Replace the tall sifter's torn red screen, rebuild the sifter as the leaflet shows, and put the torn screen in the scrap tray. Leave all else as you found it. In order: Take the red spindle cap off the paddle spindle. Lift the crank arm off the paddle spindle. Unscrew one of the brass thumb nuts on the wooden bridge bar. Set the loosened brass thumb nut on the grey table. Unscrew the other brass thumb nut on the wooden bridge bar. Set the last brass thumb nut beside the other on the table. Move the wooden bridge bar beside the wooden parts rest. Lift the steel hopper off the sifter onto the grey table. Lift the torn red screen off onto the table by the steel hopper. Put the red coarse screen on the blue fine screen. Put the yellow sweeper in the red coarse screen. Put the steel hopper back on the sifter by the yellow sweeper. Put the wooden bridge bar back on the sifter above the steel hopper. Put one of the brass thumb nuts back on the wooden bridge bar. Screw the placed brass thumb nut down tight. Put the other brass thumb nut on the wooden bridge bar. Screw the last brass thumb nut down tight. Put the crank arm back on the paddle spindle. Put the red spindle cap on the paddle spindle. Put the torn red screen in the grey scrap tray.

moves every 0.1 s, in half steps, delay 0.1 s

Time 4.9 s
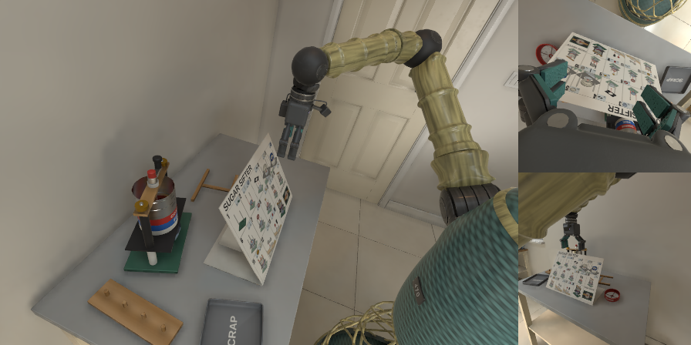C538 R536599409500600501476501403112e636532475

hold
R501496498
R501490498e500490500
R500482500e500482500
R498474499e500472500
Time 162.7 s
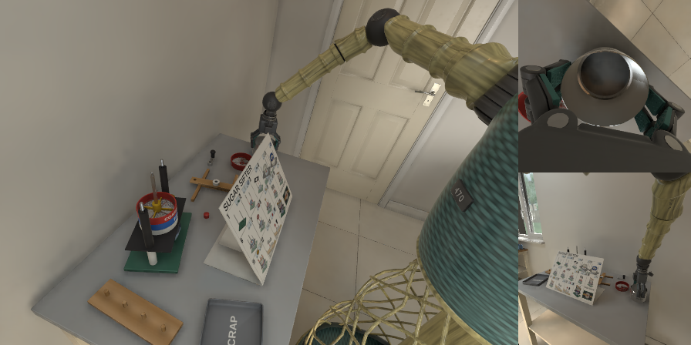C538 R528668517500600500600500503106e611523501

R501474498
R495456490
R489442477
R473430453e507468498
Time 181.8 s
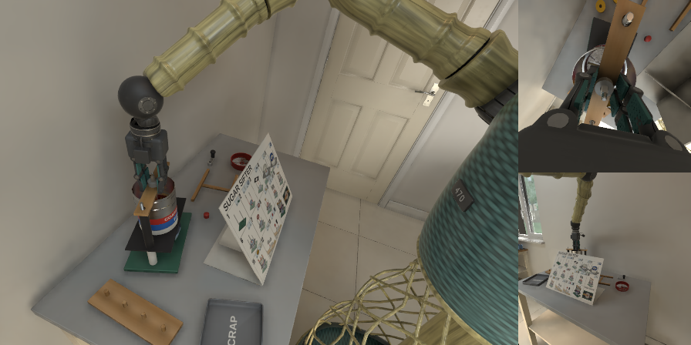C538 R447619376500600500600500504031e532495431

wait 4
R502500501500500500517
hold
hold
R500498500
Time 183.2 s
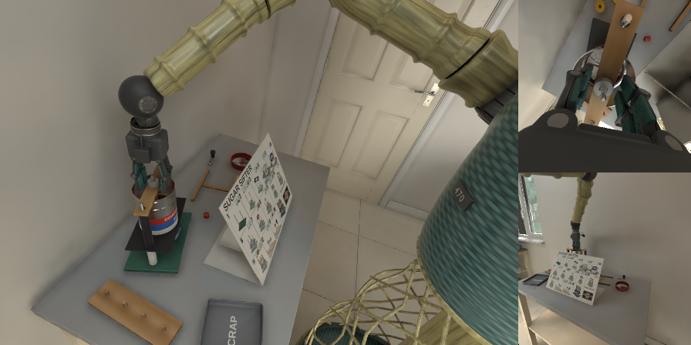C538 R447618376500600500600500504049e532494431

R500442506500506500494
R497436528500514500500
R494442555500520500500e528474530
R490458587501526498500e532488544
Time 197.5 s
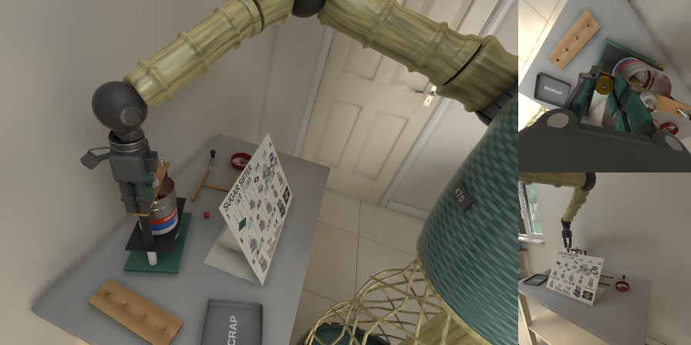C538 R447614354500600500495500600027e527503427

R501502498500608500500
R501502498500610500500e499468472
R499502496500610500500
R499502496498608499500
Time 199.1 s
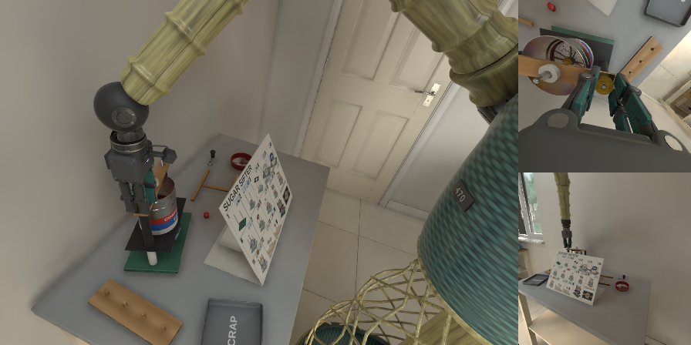C538 R448614354501600500485500401027e528474389

R496502499502614501500e506484426
R496502499502614501500
R498502499500614500500
R498502499500614500500
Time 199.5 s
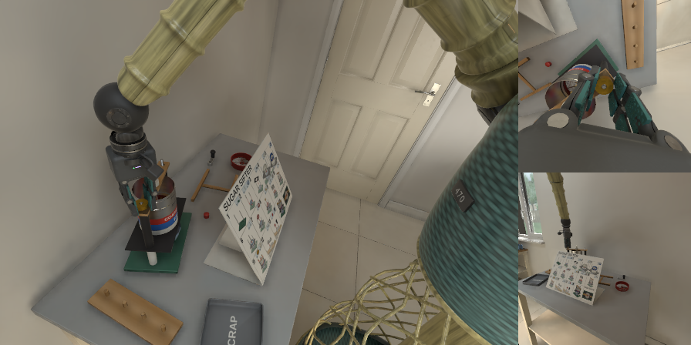C538 R448614354500600499416500446027e529470375

R498502499501610498500
R500502500501600498500e504502444
R500502500503588499500e501502477
R500502500501558498500
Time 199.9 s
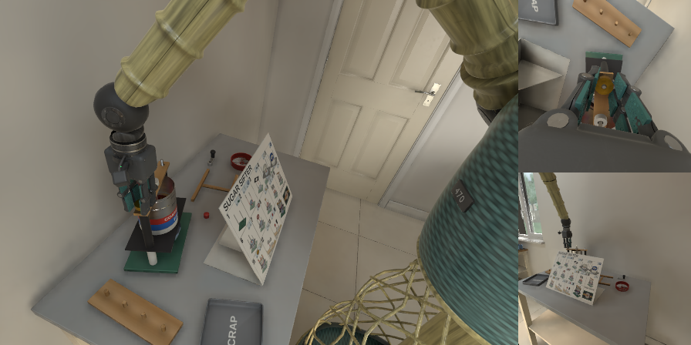C538 R447614354500600499403500525027e531469360

R502502501500524500500
hold
hold
R500502500500498500510
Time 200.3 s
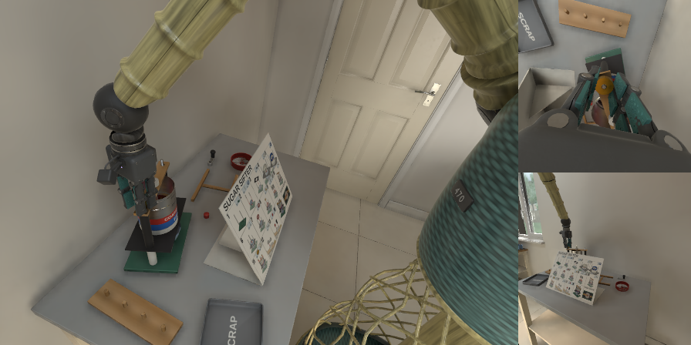C538 R447614354500600500413500549027e531469359

R500502500500498500508
hold
hold
R503500499500482500500
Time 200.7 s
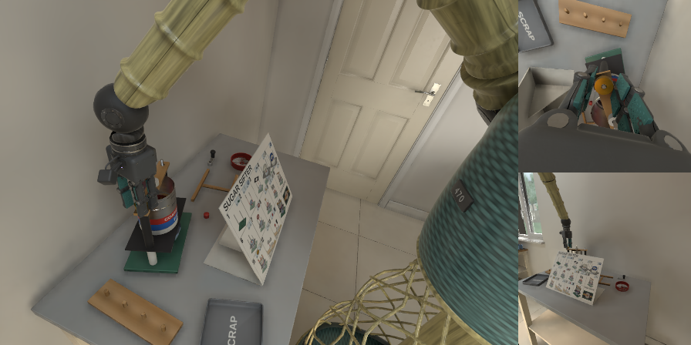C538 R447615354500600500413500549035e531470359

R503500499500436500500e494500544
R500500500500396500500
R499498502500382500500
R500498500502382501500e493510578
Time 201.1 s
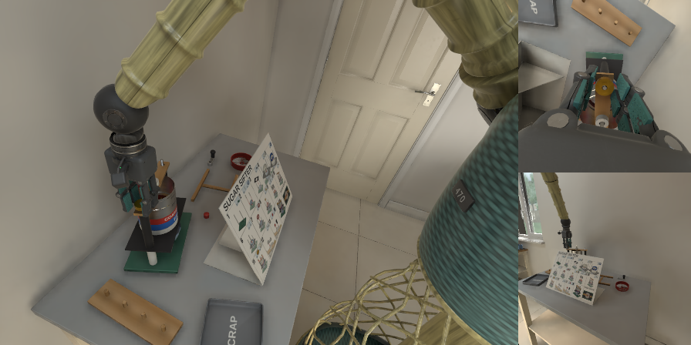C538 R447615354500600500400500508035e530470367

R501500498501380503500
R500500500500380500500
R499498502500382500500
R498500499500382500500
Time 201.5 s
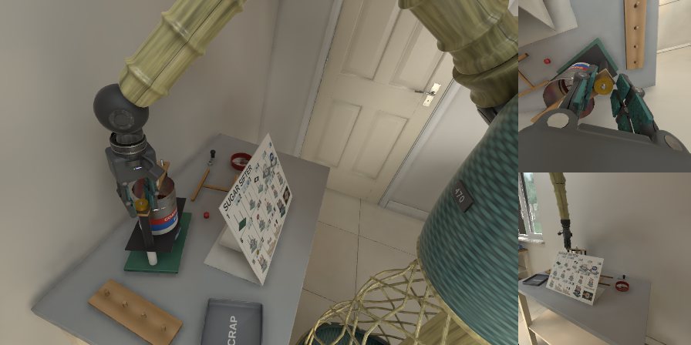C538 R447615354500600500432500427035e528472383

R500500500500382500500e494530574
R500500500500380500500
R500500500500380500500
R500500500500382500500e497538560
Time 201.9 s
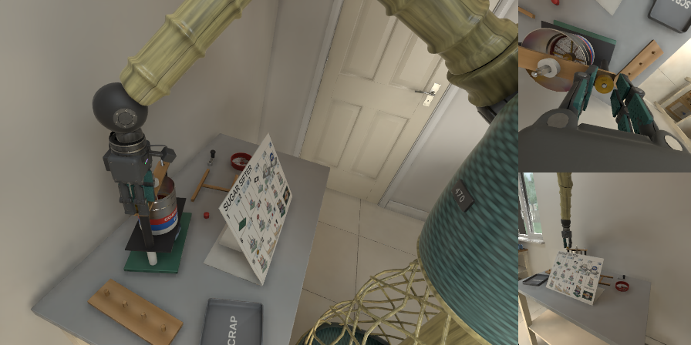C538 R447614354500600500515500401035e527478399

R500500500499384502500
R500502500499386502500e499538554
R500500500500386500500
R500500500502388501500e499538542
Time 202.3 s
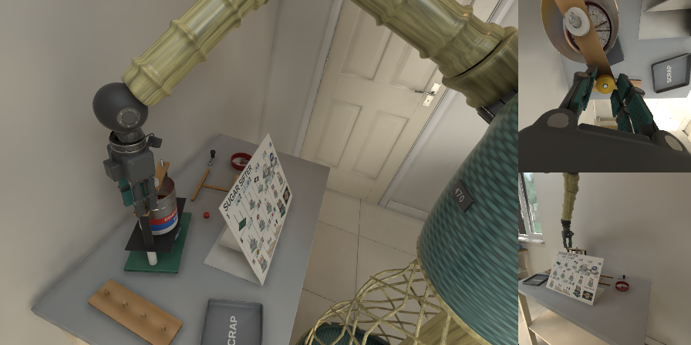C538 R447614354500600500586500448035e527486411

R501500498500388500500e500550551
R501500498500390500500e501550549
R499502502499392502500
R500500500499392502500e501532528
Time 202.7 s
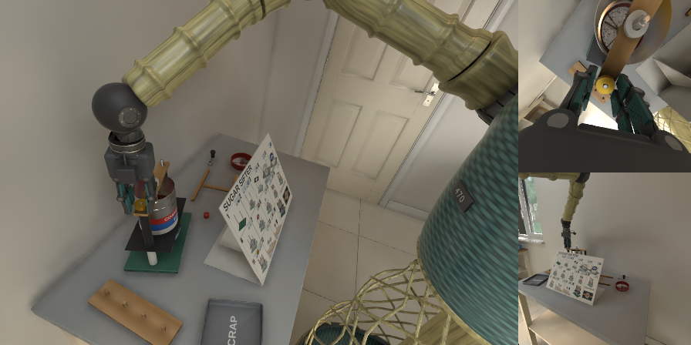C538 R447614354500600500596500529035e527496421

R501500496502392501500
R501500498502394501500e501530522
R500500500500416500487
R501500503500458500500
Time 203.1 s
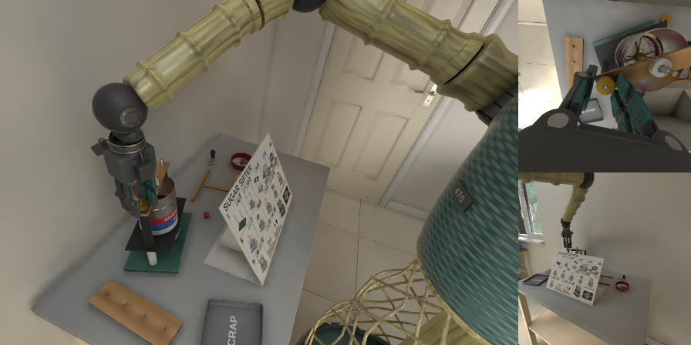C538 R447614353500600500554500584035e527502426

R501500498500488500500
hold
R503500499500522500500e499484489
R503500499500564500492
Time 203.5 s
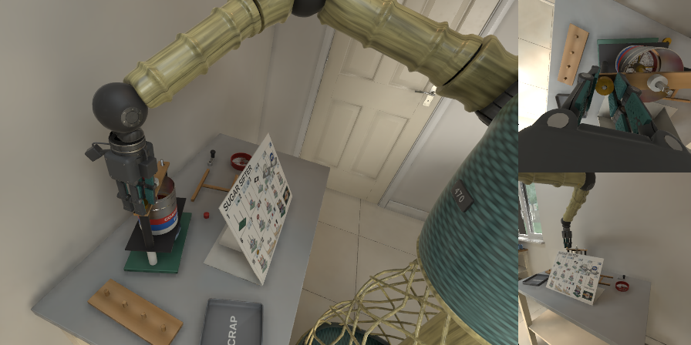C538 R447614354500600500527500596027e527504427

R501500498500596500500
R501500498498608499500
R501500498498610499500e499470472
R501500496501610498500
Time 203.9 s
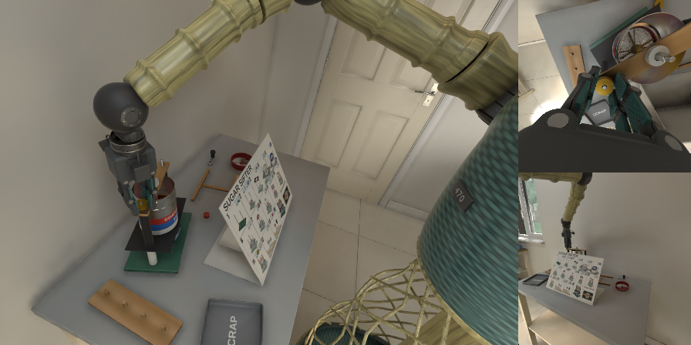C538 R447615354500600500578500563027e527496422

R501500496500610500500e499468466
R499500496500610500500
R499500496500612500500
R497500495500614500500e498466455
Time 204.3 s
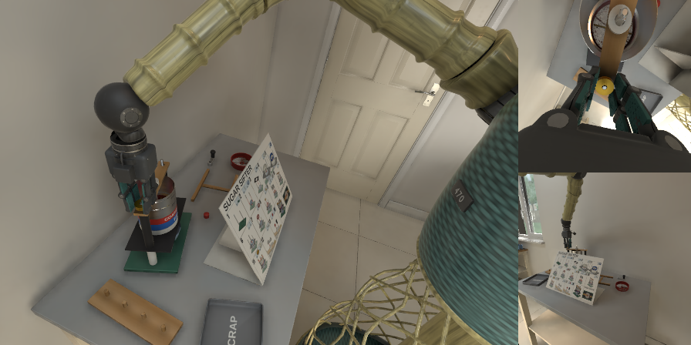C538 R447615354500600500599500485027e527489415

R497500495500614500500
R497500495498616499500
R497500495498620499500
R497500495500622500500e503466435
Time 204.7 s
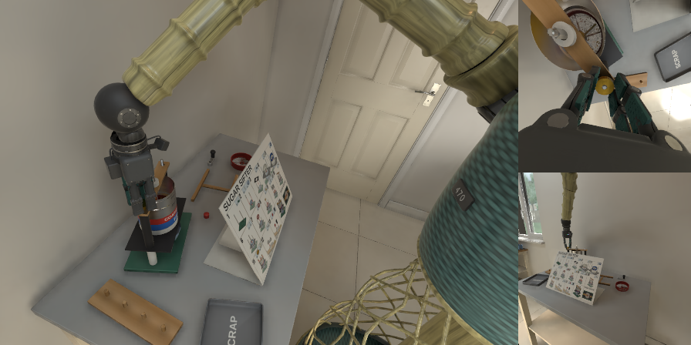C538 R448615354500600500555500416027e527482405

R495500496500620500500
R495500496500620500500
R497500497500620500500e504474425
R497500497502620501500
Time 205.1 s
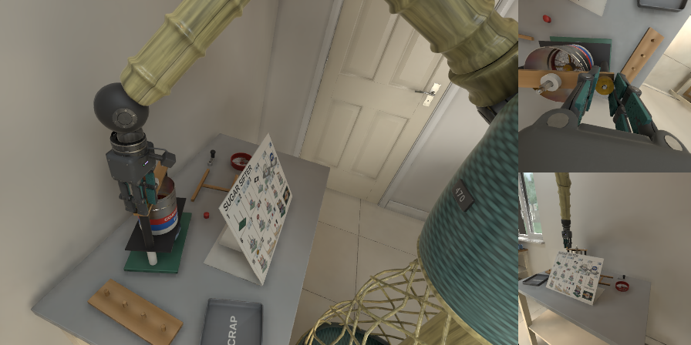C538 R448615354501600500468500405027e528475391

R496500499502620501500e506480424
R496500499500620500500
R496500499500620500500
R498502499502620501500
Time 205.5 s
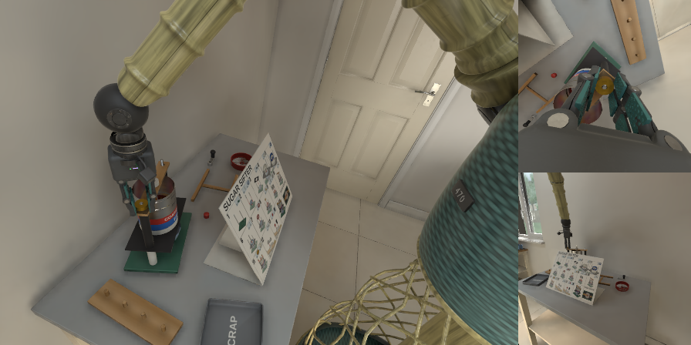C538 R448615354500600500410500455027e529471376

R498502499503620499500e508498418
R498500499503590499500
R500500500500540500500
R500500500500510500500
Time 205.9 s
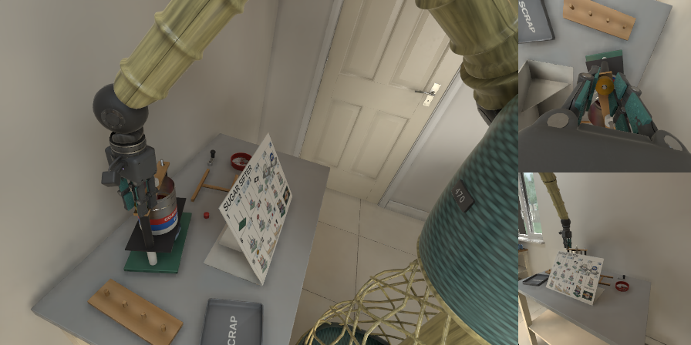C538 R447615354500600500411500545027e530470360

hold
R500500500500500500510
R500500500500500500508
hold
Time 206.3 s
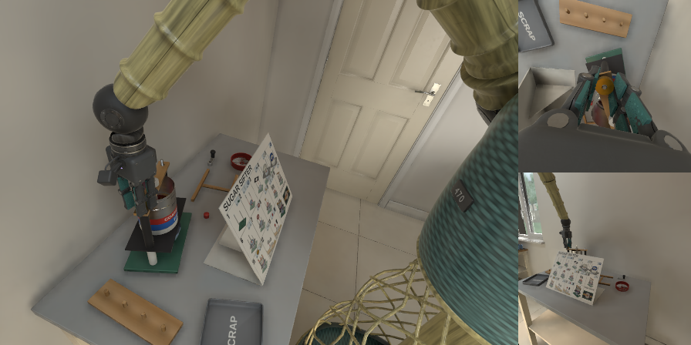C538 R447615354500600500413500549028e530470359

hold
hold
R501500498500468500500
R501500498500420500500
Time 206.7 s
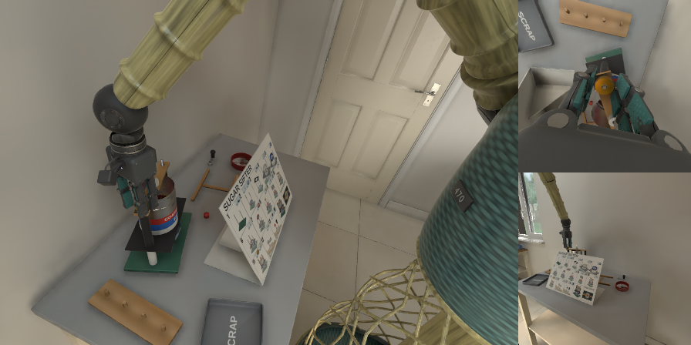C538 R447615354500600500413500549035e530470359

R499500502500390500500
R499500502499382502500e492506582
R500500500499382502500
R500500500500380500500
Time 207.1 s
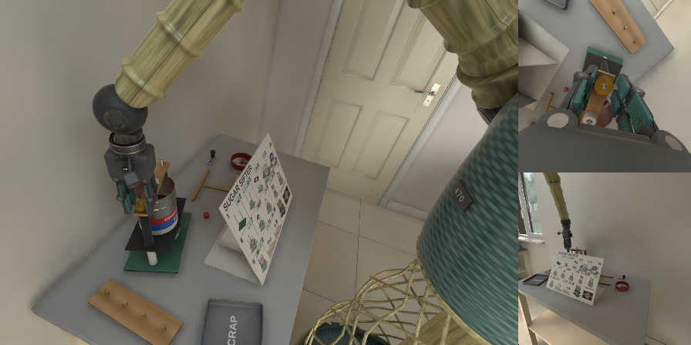C538 R447615354500600500402500479035e529470372

R500498500500380500500e494518576
R500498500500380500500
R500500500500382500500e494526574
R500500500499382502500
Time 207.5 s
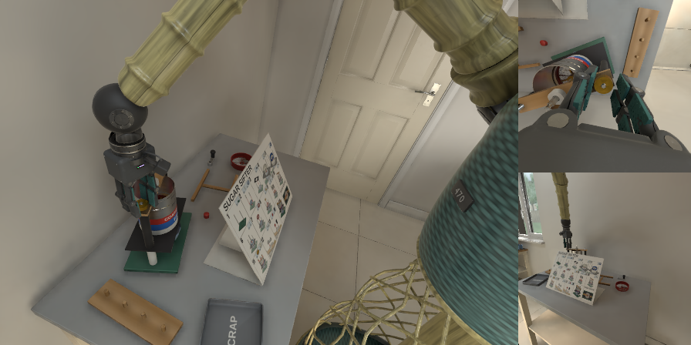C538 R447615354500600500456500410035e528474388

R500500500499382502500
R500500500502382501500e498536563
R500500500502382501500
R500500500500384500500
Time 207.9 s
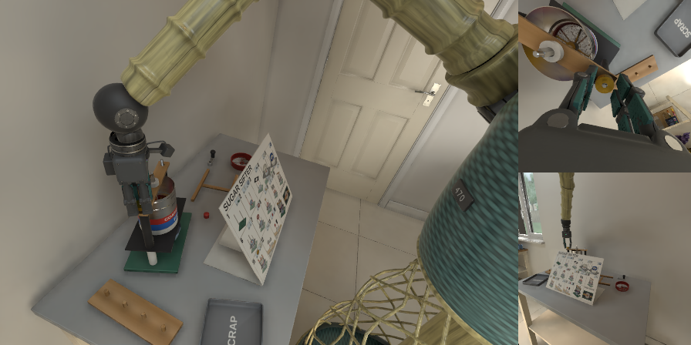C538 R447615354500600500542500409035e527481403

R501500498500388500500e497538552
R501500498500388500500
R500502500500388500500e499542546
R500502500500390500500e501548549
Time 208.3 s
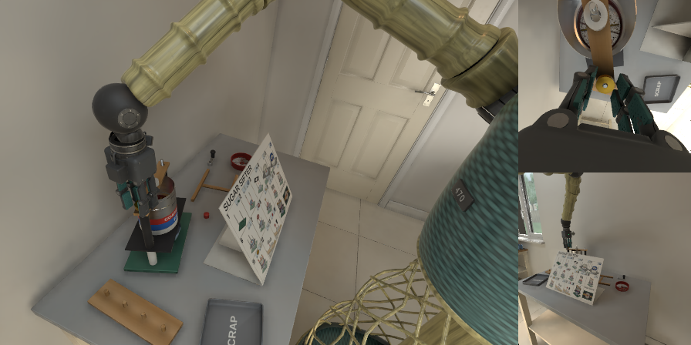C538 R447615354500600500596500473035e527489414

R500500500500390500500
R500500500500390500500e501538534
R500500500499392502500
R500500500500394500500e502532526
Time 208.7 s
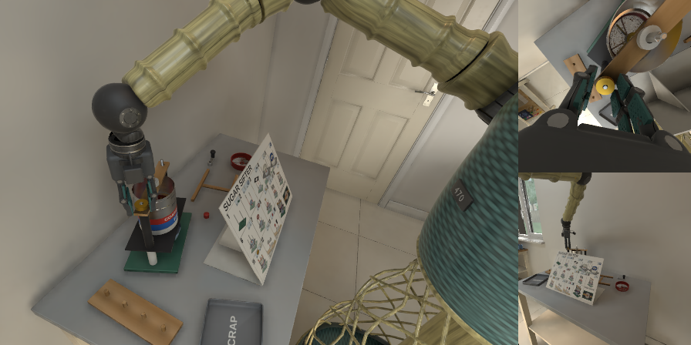C538 R447615354500600500585500553035e527498422

R500500500500398500487
R500502500500428500500
R501500498500468500500
hold
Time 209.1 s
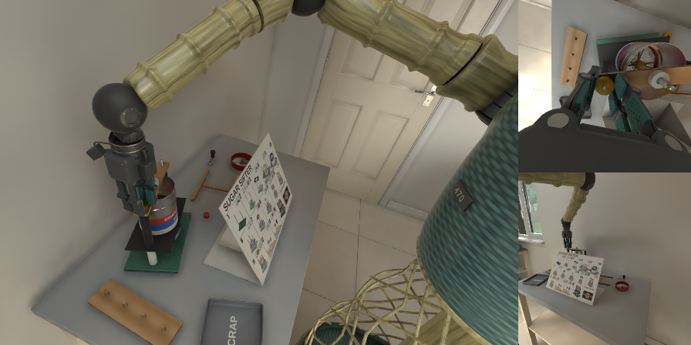C538 R447615354501600500531500595026e527503426

R498500499499502502500
R498500499499534502495
R498500499500578500500
R498500499500604500500
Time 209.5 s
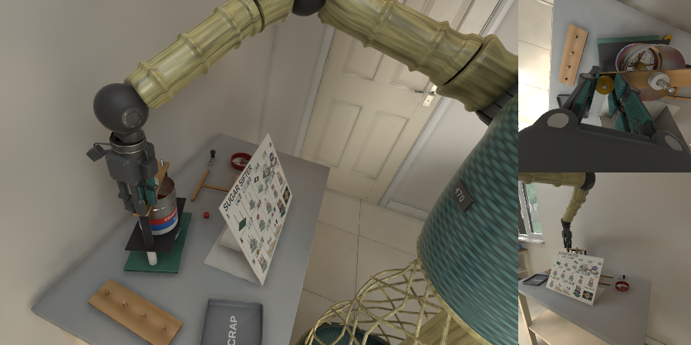C538 R447615354500600500535500594025e527503426

R499500497500610500500
R499500497500612500500
R499500497500612500500e499464466
R499500497500612500500
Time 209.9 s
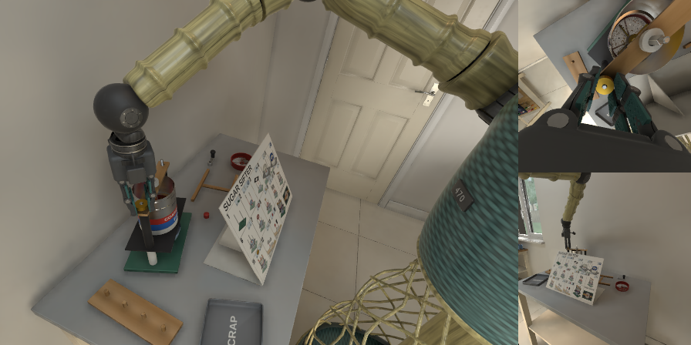C538 R447615354500600500591500541025e527495420

R499500497500614500500e501464460
R499500497500616500500
R499500497500616500500
R499500497500616500500e500464449
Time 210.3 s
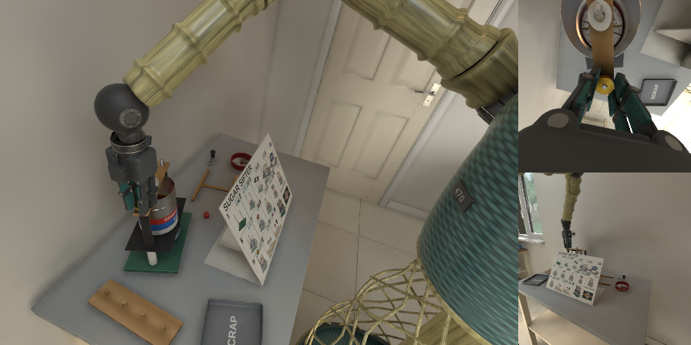C538 R447615354500600500591500459025e527487412

R499500497501620498500
R499500497501620498500
R499500497500622500500e503466434
R499500497500622500500
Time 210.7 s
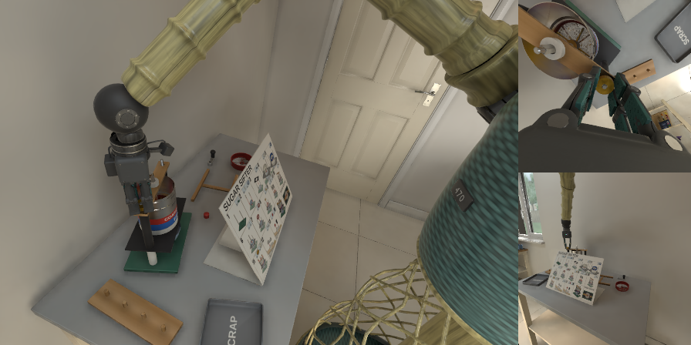C538 R447615354500600500529500404025e527479400

R499500497500622500500
R499500497500620500500e504474425
R499500497501622498500
R499500497501620498500
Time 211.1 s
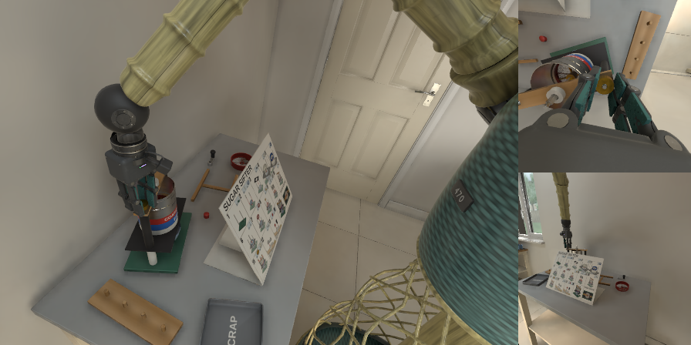C538 R447615354500600499442500418025e528473386

R499500497500620500500e506486420
R499500497502622501500
R499500497503620499500e508494420
R499500497501614498500
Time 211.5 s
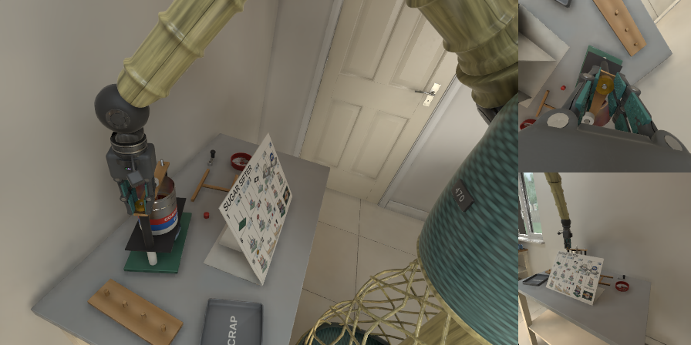C538 R447615354500600499400500495025e529470369

R499500497500576500500
hold
hold
R499500497500500500500
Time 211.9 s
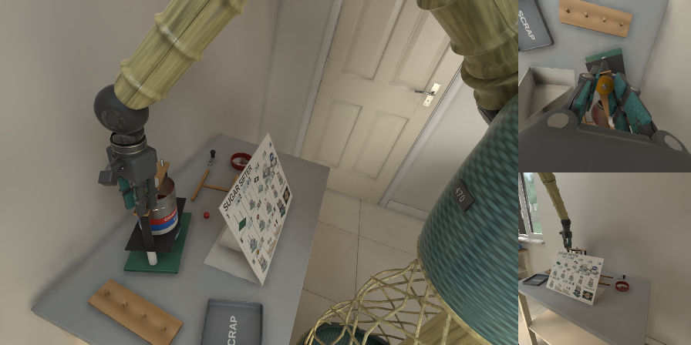C538 R447615354500600500412500548025e530470359

hold
R501500498
hold
hold
hold
R500500500
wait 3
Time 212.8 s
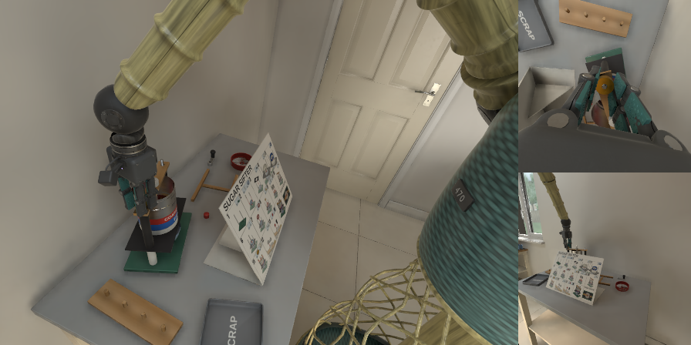C538 R447615354500600500413500549025e530470359

hold
R500500500500500500510
hold
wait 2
R501498498500474500500
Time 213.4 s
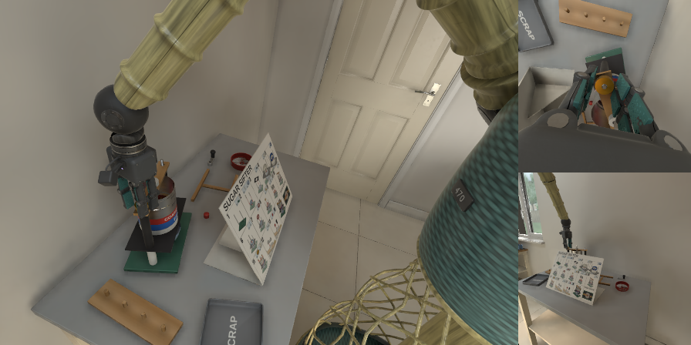C538 R447615354500600500413500549035e530470359

R501500498500426500500
R500500500500392500500
R499500502500380500500e492504580
R500498500499382502500
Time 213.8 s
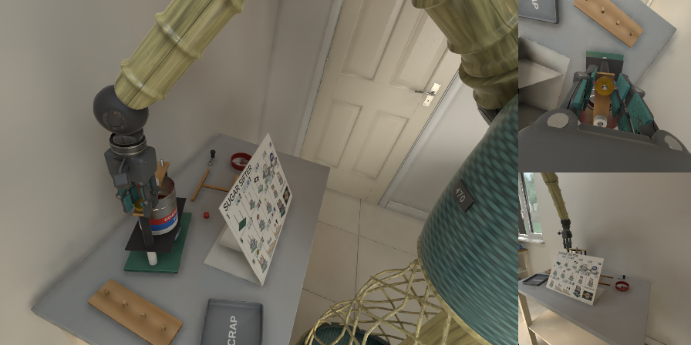C538 R447615354500600500400500503035e529470367

R500500500499382502500
R500500500500382500500e494520576
R500500500500380500500
R500500500500380500500
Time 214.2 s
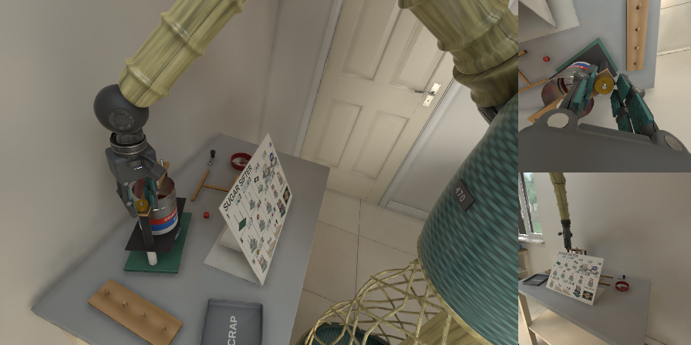C538 R447615354500600500435500424035e528473383

R500498500500380500500e496528570
R501500498500382500500
R500500500499382502500e496536568
R500500500499382502500
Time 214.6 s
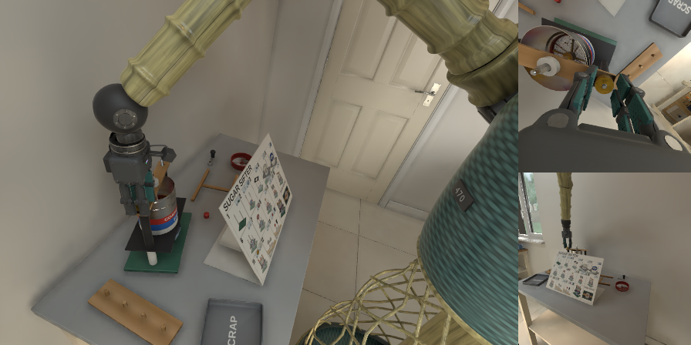C538 R447615354500600500519500402035e527478398

R500500500500384500500e498538556
R500502500502386501500
R500500500500386500500e499538548
R501500498500388500500
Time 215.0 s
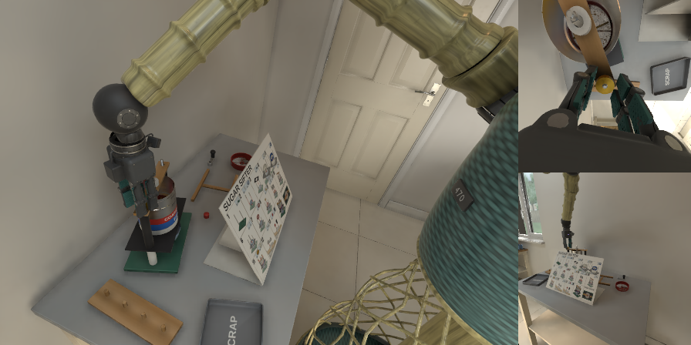C538 R447615354500600500588500452035e527486410

R500500500499390502500e500548551
R500500500499392502500e501550549
R499502502500392500500
R500500500500392500500e499536527
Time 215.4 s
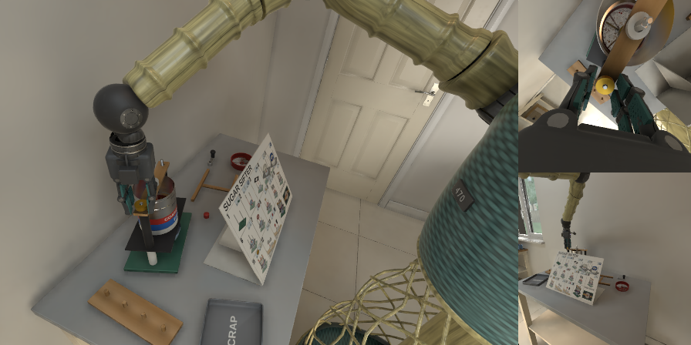C538 R447615354500600500595500532035e527496421

R501500496500392500500
R501500498500396500500e501530522
R500500500499396502500
R500500500499396502500e501530522
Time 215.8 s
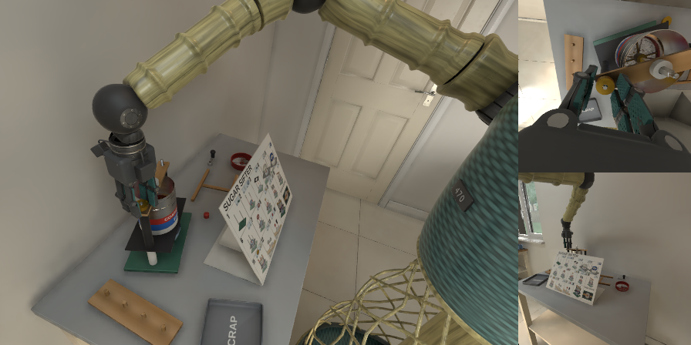C538 R447615354500600500543500590035e527503426

R501500498502412501487
R500500500502452501500
R501500498500486500500
hold
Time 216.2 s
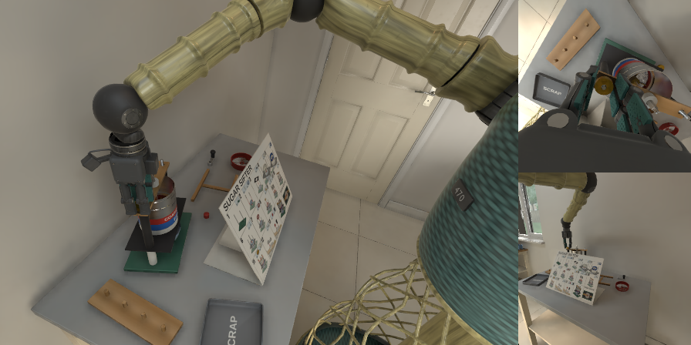C538 R447615354500600500484500599027e527507429

R498500499500518500494e499488491
R498500499500558500500
R498500499500590500500
R498500499500606500500
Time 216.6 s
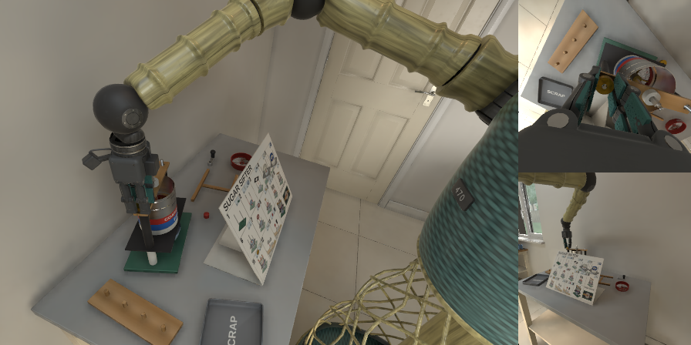C538 R447615354500600500501500600025e527504427

R498500499500610500500e499468477
R498500499500610500500
R498500499500610500500
R498500499500610500500e501466471
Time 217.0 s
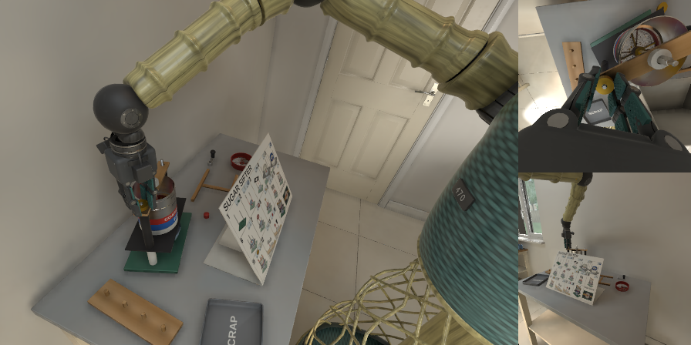C538 R447615354500600500573500569025e527497422

R498500499500610500500
R499500497500612500500e500464462
R499500497500612500500
R499500497500614500500e500464456
